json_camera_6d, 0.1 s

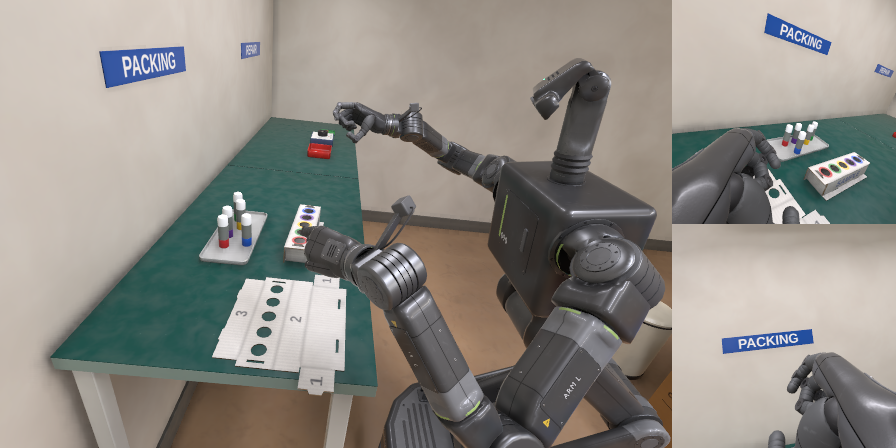R 11 -266 991, -78 55 -30, -60 -80 9, 28, tips 16 16 108, 16 75 108, 6 44 74, -10 40 66, -21 39 60. L -4 43 684, 6 14 99, 92 39 -11, 28, tips 16 -16 108, 16 -76 107, 6 -44 74, -10 -40 66, -22 -40 60. Base. Camera 1366, 10 -88 -46
{"right": {"position": [0.011, -0.266, 0.991], "rotation": [0.192, -0.250, -0.949, -0.596, -0.798, 0.089], "gripper": 0.028, "thumb": [0.016, 0.016, 0.108], "index": [0.016, 0.075, 0.108], "middle": [0.006, 0.044, 0.074], "ring": [-0.010, 0.040, 0.066], "little": [-0.021, 0.039, 0.060]}, "left": {"position": [-0.004, 0.043, 0.684], "rotation": [0.396, -0.912, 0.107, 0.916, 0.386, -0.107], "gripper": 0.028, "thumb": [0.016, -0.016, 0.108], "index": [0.016, -0.076, 0.107], "middle": [0.006, -0.044, 0.074], "ring": [-0.010, -0.040, 0.066], "little": [-0.022, -0.040, 0.060]}, "base": [0.000, 0.000, 0.000]}

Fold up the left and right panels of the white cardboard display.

{"right": {"position": [-0.015, -0.203, 0.970], "rotation": [0.389, -0.109, -0.915, -0.614, -0.771, -0.170], "gripper": 0.025, "thumb": [0.016, 0.019, 0.106], "index": [0.016, 0.075, 0.108], "middle": [0.006, 0.044, 0.073], "ring": [-0.011, 0.040, 0.066], "little": [-0.021, 0.038, 0.060]}, "left": {"position": [-0.012, 0.077, 0.667], "rotation": [0.508, -0.829, 0.232, 0.860, 0.475, -0.186], "gripper": 0.024, "thumb": [0.016, -0.020, 0.106], "index": [0.017, -0.074, 0.107], "middle": [0.006, -0.044, 0.074], "ring": [-0.010, -0.040, 0.066], "little": [-0.021, -0.040, 0.059]}, "base": [0.000, 0.000, 0.000]}
